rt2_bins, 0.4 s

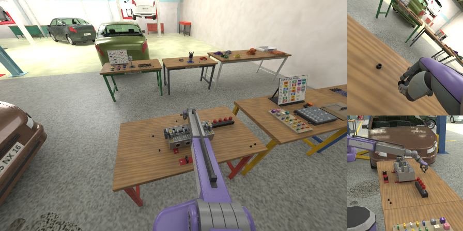R 887 -189 53, 0 0 -100, 100 -5 0, 5, tips 16 38 121, 23 62 123, 6 54 122, -8 29 69, -17 30 60. Base. Camera 39 150 905, 72 -18 -67, -25 -97 0

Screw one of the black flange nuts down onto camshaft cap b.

0 76 135 180 127 126 130 255 128 130 127 127 125 128 128 127 128 128 128 125 128 128 127 128 128 128
